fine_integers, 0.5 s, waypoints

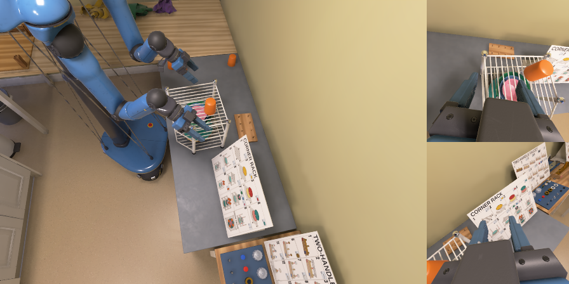R 563 -392 1208, 81 -30 -50, -34 -94 0, 44. L 493 -62 1177, 69 -3 -73, 7 -99 11, 78. Base. Camera 570 -815 1997, 4 44 -90, 100 6 7
56327,-39250,120806,25410,-4471,14670,4371,49334,-6191,117736,28436,1651,11291,7779,0,0,0

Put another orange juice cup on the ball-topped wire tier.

56355,-39278,120781,25405,-4476,14665,4371,41308,7193,107868,29353,9050,11831,7779,-1,5,2
